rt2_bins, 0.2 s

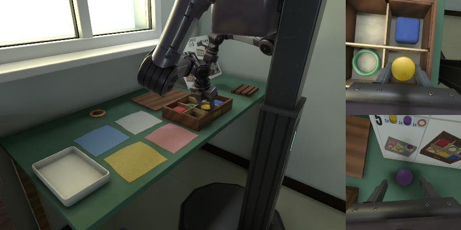R 404 -394 102, 25 5 -97, 17 -99 0, 75. L 210 -66 42, -3 -34 -94, -100 7 0, 53. Base. Camera -225 786 482, 53 -72 -45, -81 -59 0

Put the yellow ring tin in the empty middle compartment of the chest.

0 128 128 128 128 128 128 80 128 128 123 128 128 128 144 128 128 128
